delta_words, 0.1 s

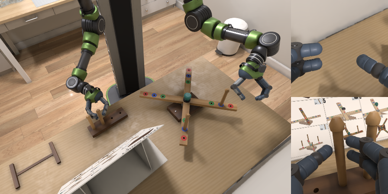R -245 777 496, 38 4 -93, -93 0 -38, 19, tips 0 -19 145, 12 17 147, -12 18 147. L 393 644 461, -4 57 -82, -100 0 5, 44, tips 0 31 129, 12 -30 131, -12 -30 131. Base. Camera 874, -3 80 60, 100 4 0

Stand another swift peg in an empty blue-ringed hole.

R right 0 close 8t500505500i500495500m500495500 L right 0 open 1t500500500i500500500m500500500 B500500500
